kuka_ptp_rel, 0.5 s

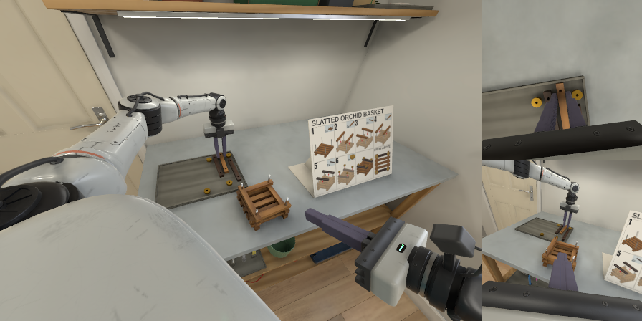R joints 92 43 -108 125 -123 12 -154, 395 75 181, 19 89 -42, 98 -21 0, 0. L joints 86 56 -101 47 98 -79 51, 524 556 33, 0 0 -100, 87 -49 0, 21. Torso joints 391. Base. Head 43 40. Camera 132 58 520, 56 52 -64, 68 -73 0

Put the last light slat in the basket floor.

L: PTP_REL {A1 -1.14, A2 -0.20, A3 0.15, A4 -0.25, A5 -0.04, A6 1.17, A7 -0.27}
L: GRIP(0.0)
